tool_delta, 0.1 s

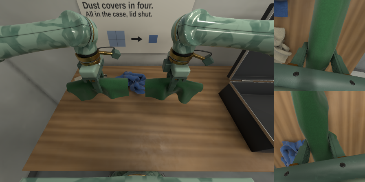R 136 321 290, -1 100 0, -1 0 -100, 40. L -151 323 287, 0 100 -1, 1 -1 -100, 49. Base. Head 0 52. Camera 517, 0 78 62, 100 0 0

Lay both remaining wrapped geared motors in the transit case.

R500501498500500500494 L500501498500500500494 B499493500
